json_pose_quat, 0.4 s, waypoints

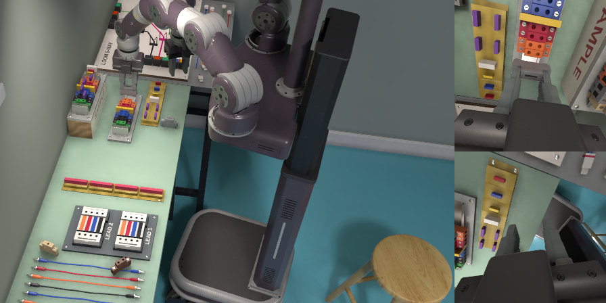R 343 -208 123, 0 1 -100, -75 -66 -1, 37. L 478 -95 102, 0 0 -100, 98 21 0, 29. Base. Camera -127 1296 1378, 12 -69 -72, -95 -28 11
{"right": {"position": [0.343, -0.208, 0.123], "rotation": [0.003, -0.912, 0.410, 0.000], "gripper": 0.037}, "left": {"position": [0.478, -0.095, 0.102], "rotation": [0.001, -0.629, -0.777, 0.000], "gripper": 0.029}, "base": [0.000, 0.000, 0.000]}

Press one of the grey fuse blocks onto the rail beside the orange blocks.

{"right": {"position": [0.343, -0.208, 0.122]}, "left": {"position": [0.478, -0.093, 0.071], "rotation": [0.000, -0.629, -0.777, 0.000], "gripper": 0.000}}
